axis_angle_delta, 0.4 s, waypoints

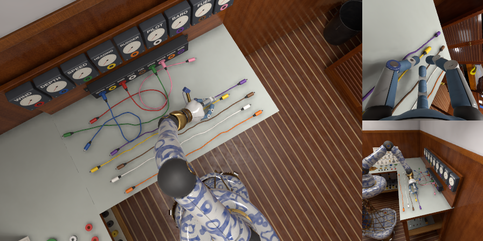R 525 -191 896, 8 -82 -57, -83 -37 42, 16, tips 0 -15 147, 14 8 147, -14 8 147. Base. Camera 342 50 2018, 16 -9 -98, -50 -87 0

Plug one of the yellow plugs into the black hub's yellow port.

position: -0.5 -1.2 -0.4; rotation: 0.00 0.00 -1.00 6.0; gripper: 1.6; index: 0.1 0.0 0.0; middle: 0.0 0.0 0.0
base: 0.0 0.0 0.0
